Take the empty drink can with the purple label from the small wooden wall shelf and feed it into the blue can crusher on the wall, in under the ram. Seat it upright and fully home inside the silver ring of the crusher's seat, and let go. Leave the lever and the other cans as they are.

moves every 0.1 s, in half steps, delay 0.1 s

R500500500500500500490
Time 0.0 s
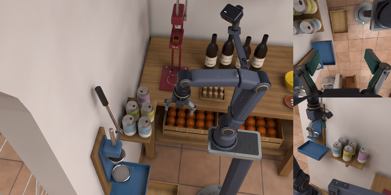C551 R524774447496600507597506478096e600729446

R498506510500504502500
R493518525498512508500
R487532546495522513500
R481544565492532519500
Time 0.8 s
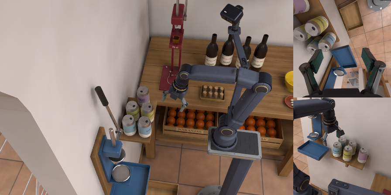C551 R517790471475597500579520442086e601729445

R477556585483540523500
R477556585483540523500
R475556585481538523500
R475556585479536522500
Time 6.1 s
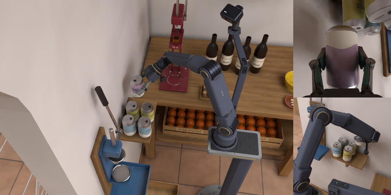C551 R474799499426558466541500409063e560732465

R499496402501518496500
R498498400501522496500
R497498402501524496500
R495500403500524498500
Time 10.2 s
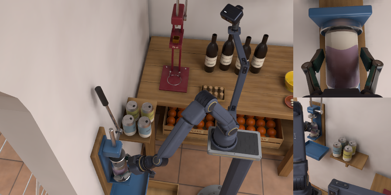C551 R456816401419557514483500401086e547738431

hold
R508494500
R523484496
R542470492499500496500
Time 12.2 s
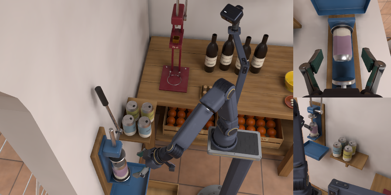C551 R477801397433573511483500401086e564730439

hold
hold
hold
hold
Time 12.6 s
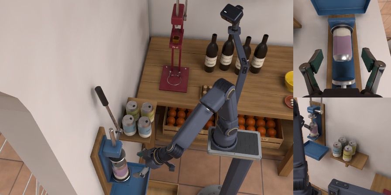C551 R477801397433573511483500401086e564730439

done
